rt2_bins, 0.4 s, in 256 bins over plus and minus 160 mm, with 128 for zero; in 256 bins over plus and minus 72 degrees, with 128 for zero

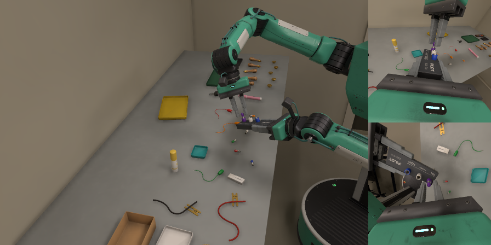R 631 -257 220, -6 39 -92, 71 -63 -31, 20. L 627 -165 211, 14 -92 -37, -99 -15 0, 43. Camera 1309 458 832, -43 -71 -55, -83 55 -7

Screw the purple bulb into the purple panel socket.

0 128 128 128 122 100 197 210 128 128 128 128 128 128 177
